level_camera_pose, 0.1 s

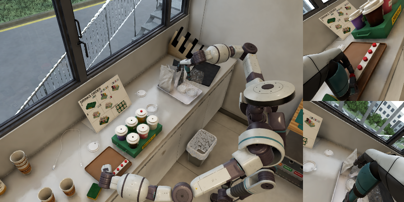R 276 1239 1542, 1 100 0, -57 0 82, 116, tips 21 -10 153, 30 126 155, 6 126 155. L -266 1556 812, -1 100 6, 33 6 -94, 3, tips 24 -40 133, 27 -73 135, 9 -54 87. Base. Camera 1579, 1 71 71, 100 -1 0
R569810636501600500443500582116t500500500i500500500m500500500 L434889453499600506533506406003t500500500i500500500m500500500 B500500500

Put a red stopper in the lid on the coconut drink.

L434883453499600506533506406000t501494498i501507498m500500496
